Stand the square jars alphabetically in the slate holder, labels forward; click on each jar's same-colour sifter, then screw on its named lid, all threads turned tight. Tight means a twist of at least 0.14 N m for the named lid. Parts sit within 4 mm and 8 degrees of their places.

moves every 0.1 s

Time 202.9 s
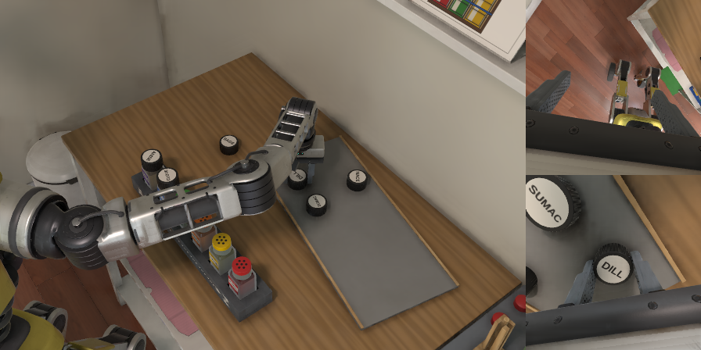C548 R520787500500600500400500501047e494717434 L335707518500600500595500469110e279668475

R500500500500500500490
R500500500500500500490
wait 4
R492491495500495500500
R483482490500489500500
R471474484500477500500e506487473
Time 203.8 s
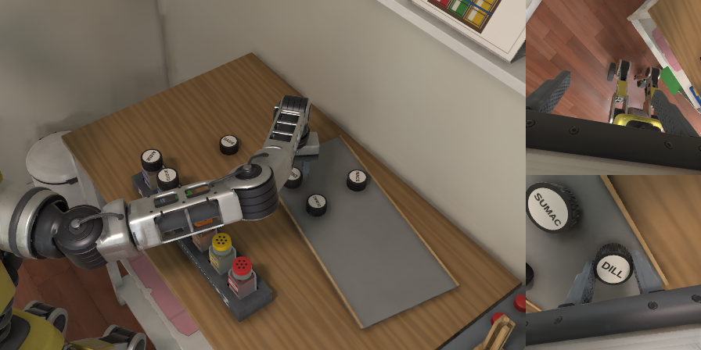C548 R516782497500600501401501489047e496716430 L335707518500600500595500469110e279668475

R461472480499465500500e505488468
R456473477499456500500e504493468
R456475475499450501500e503498471
R458476476499448501500e502500475
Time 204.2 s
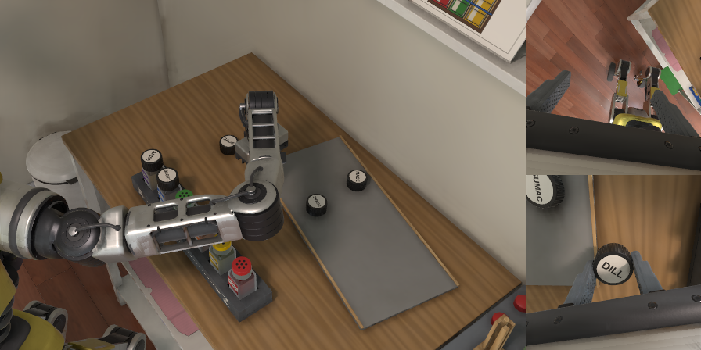C548 R497771488501600501429501430047e498712417 L335707518500600500595500469110e279668475

R459477478499447501500e501500480
R460478479499447501500e500499485
R460478478499447501500
R458478477499447500500
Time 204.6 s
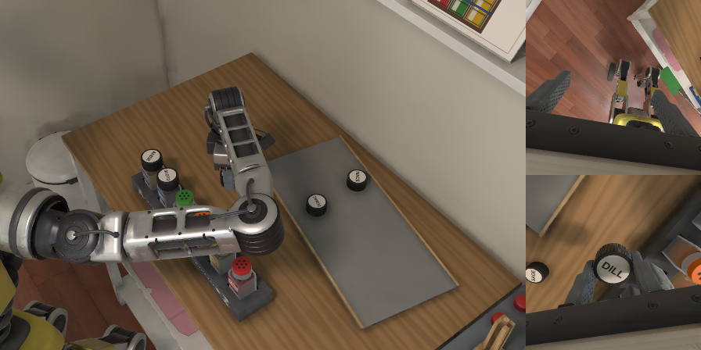C548 R480761478500600500498500400047e498713409 L335707518500600500595500469110e279668475

R456478477500448500500
R456480476499452501500
R458485477499458501500
R466494482499469501500
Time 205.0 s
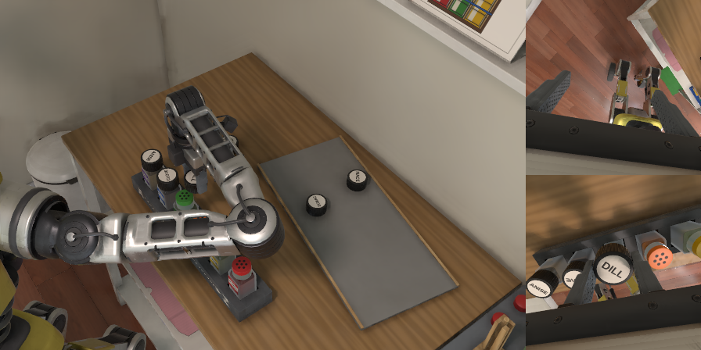C548 R463754468501600501560500420047e498712406 L335707518500600500595500469110e279668475

R475503487499481501500
R487505493499491501500
hold
hold
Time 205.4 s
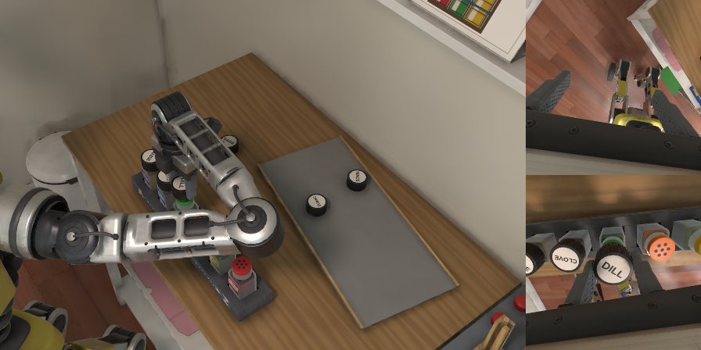C548 R458755466500600500569500428047e498712407 L335707518500600500595500469110e279668475

hold
R500506501
R500513501e500500499
R499517500
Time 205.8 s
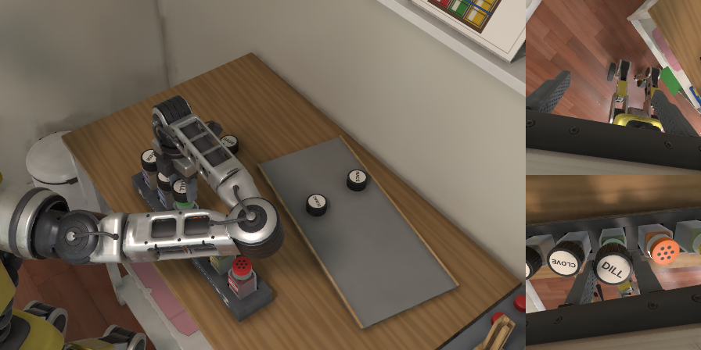C548 R458758466500600500569500428047e498712407 L335707518500600500595500469110e279668475

R500516500
R500514500
R500511500500503500500
R500507500500516500500
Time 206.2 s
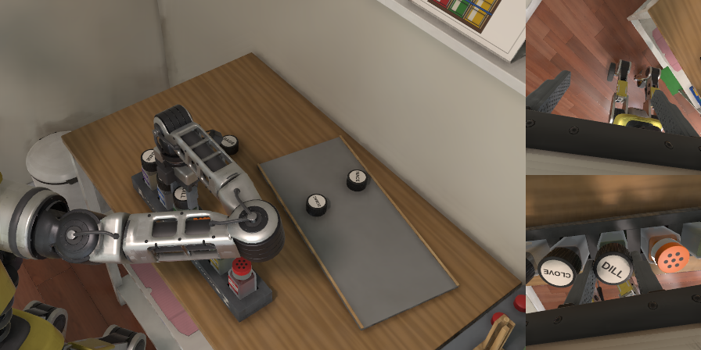C548 R458764466500600500566500425047e498714406 L335707518500600500595500469110e279668475

R500504500500531500500
R500504500500544500500
R500504500500553500500
R500504500500557500500e500499499
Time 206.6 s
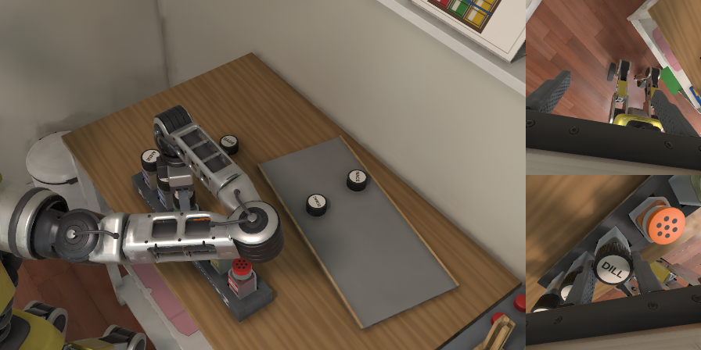C548 R458764466500600500505500400047e498714406 L335707518500600500595500469110e279668475

R500504500500559500500e500497498
R500504500500559500500
R500504500500558500500
R500504500500558500500
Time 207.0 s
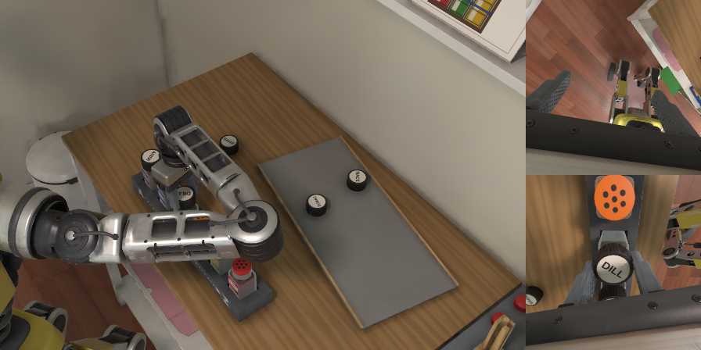C548 R458764466500600500428500430047e498713406 L335707518500600500595500469110e279668475

R500504500500559500500
R500504500500559500500e499498501
R500504500500558500500e499496500
R500504500500558500500
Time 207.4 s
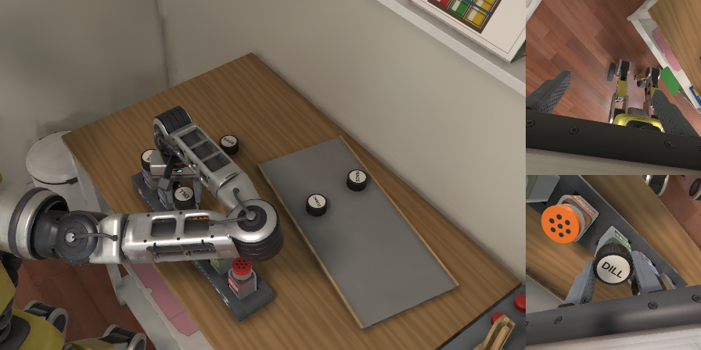C548 R458764466500600500400500508047e498713406 L335707518500600500595500469110e279668475

R500504500500559500500
R500504500500559500500
R500504500500558500500
R500504500500558501500e499498500
